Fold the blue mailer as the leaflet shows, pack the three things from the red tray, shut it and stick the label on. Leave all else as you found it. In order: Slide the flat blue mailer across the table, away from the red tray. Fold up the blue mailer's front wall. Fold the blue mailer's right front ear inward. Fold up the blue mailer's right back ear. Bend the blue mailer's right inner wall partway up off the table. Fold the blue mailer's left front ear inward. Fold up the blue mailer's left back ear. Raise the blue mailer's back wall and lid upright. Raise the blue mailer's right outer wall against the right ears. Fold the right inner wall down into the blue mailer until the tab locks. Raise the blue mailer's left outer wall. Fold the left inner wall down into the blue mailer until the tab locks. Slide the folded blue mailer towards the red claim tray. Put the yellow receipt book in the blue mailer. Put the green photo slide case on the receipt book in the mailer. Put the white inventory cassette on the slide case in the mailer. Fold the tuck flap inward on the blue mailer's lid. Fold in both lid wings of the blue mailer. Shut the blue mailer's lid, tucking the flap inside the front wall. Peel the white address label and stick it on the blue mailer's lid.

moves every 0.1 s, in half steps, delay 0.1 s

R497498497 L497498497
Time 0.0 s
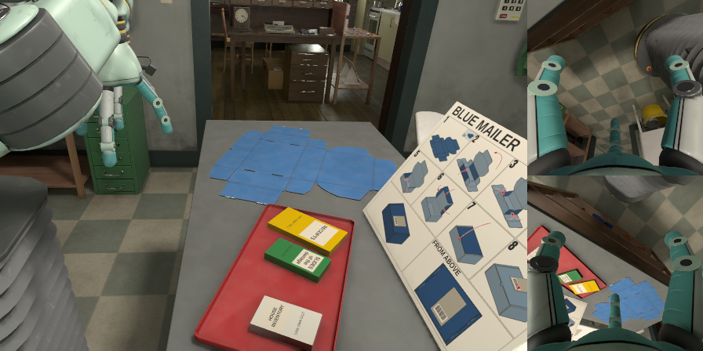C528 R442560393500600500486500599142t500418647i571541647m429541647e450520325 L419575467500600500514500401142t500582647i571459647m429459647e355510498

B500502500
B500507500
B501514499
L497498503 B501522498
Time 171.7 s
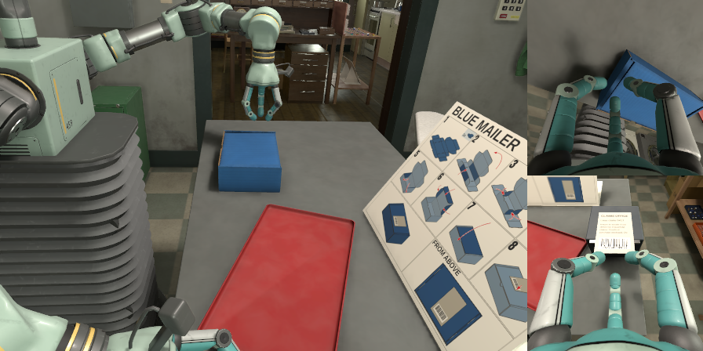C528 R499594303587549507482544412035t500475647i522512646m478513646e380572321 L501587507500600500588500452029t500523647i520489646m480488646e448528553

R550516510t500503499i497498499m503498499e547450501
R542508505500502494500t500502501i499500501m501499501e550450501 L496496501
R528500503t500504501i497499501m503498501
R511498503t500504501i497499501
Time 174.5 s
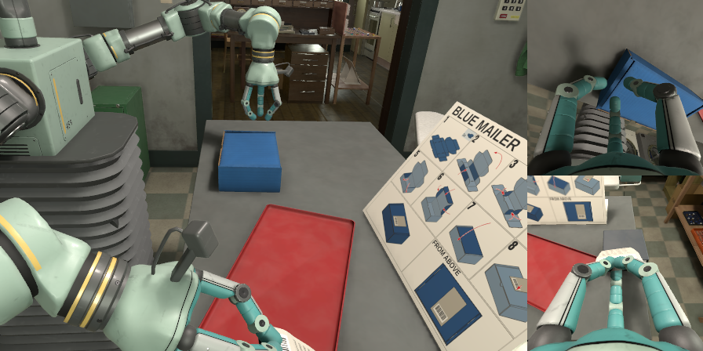C528 R502578312586550506481544412000t500493648i506502646m494506647e383563320 L501587507500600500588500452029t500523647i520489646m480488646e448528553

R479484667499502507500
R479488673
R480490677500502506500
R479492678
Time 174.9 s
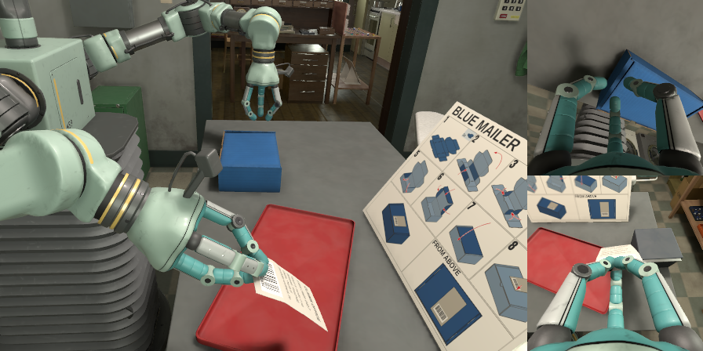C528 R499575338584554505478542412000t500493648i506502646m494506647e382563320 L501587507500600500588500452029t500523647i520489646m480488646e448528553

R479492678500502506500
R477492677
R479492676500500506500e598422523
R479492676501500504500
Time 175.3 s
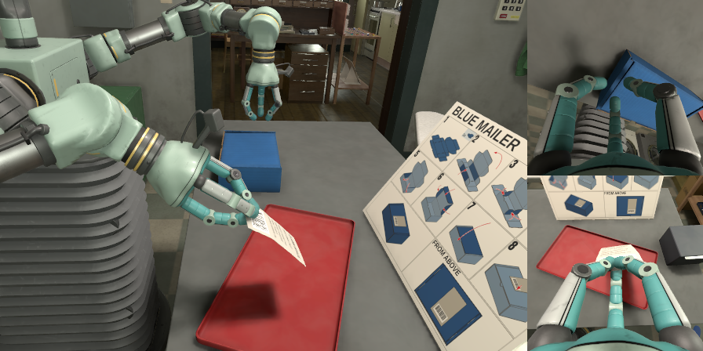C528 R496575367583556503476541412000t500493648i506502646m494506647e391556321 L501587507500600500588500452029t500523647i520489646m480488646e448528553

R479490676500500506500
R479492676500502506500
R479492678500502506500e653386601
R479494678500502506500e652384625
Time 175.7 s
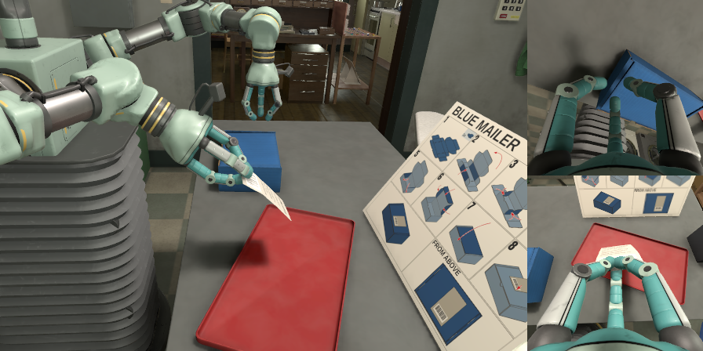C528 R493574395581559503474540412000t500493648i506502646m494506647e410541328 L501587507500600500588500452029t500523647i520489646m480488646e448528553

R480492677e644388647
R479492676500500506500e633404667
R486494677e622422682
R491498677
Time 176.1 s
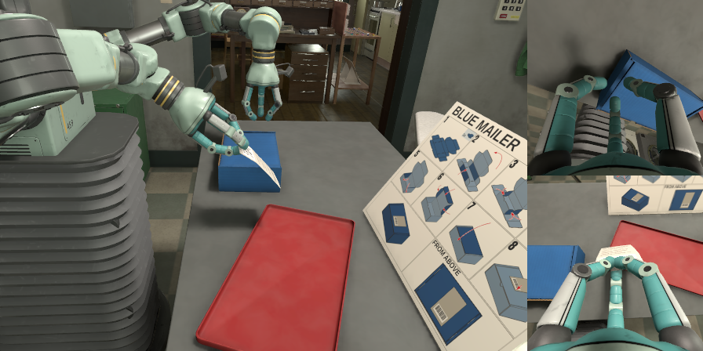C528 R490573423579561502472539412000t500493648i506502646m494506647e434523350 L501587507500600500588500452029t500523647i520489646m480488646e448528553

R501502678
R507504678501500499500
R511506677
R511504671500500497500
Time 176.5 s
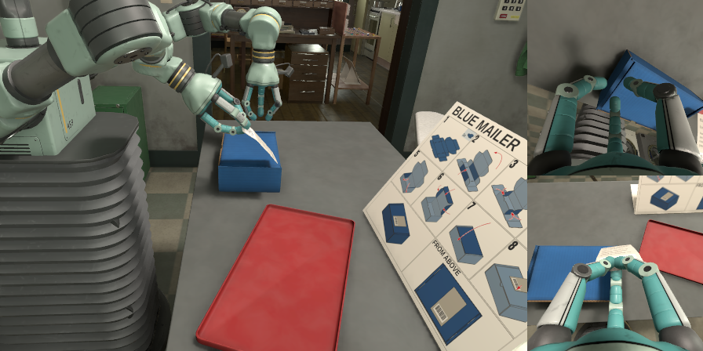C528 R491574451579561502472539412000t500493648i506502646m494506647e450514381 L501587507500600500588500452029t500523647i520489646m480488646e448528553

R507504627
R502500572
Rt500511494m510492493
Rm509492494
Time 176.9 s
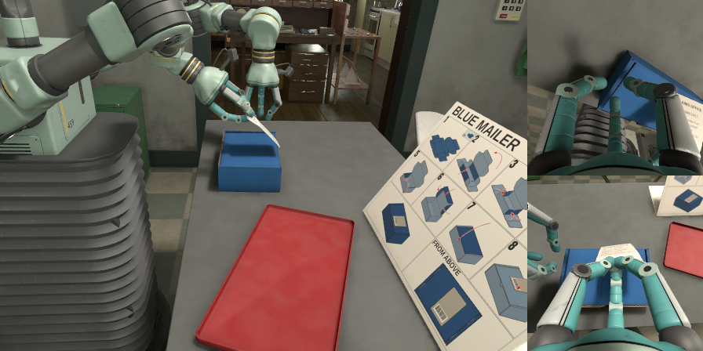C528 R492575471580561501472539412000t500493648i506502646m494506647e456514405 L501587507500600500588500452029t500523647i520489646m480488646e448528553

hold
Rt500510495
hold
hold
